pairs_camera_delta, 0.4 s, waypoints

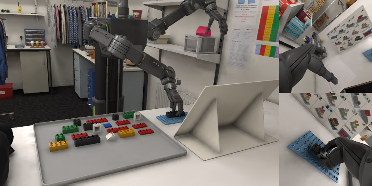R 185 98 1219, -5 95 29, 43 29 -86, 26, tips 13 20 104, 20 59 105, 5 58 105, -9 36 47, -18 36 43. L 402 -324 1283, -5 96 29, -59 -26 76, 81, tips 13 10 103, 18 -89 104, 3 -89 105, -11 -90 102, -24 -88 86. Base. Camera 471, 5 -95 -29

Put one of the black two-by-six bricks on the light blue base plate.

R: position x=-1 y=+6 z=+2 rotation rx=+0.1 ry=+0.0 rz=+0.0 grip=-15 thumb thumb_x=+2 thumb_y=+28 thumb_z=-11 index index_x=-2 index_y=-16 index_z=-5 middle middle_x=+0 middle_y=-14 middle_z=-5 ring ring_x=+0 ring_y=+0 ring_z=+0 little little_x=+0 little_y=+0 little_z=+0 | L: position x=+0 y=+0 z=+0 | base forward=+0 left=+0 turn_left=+0.0
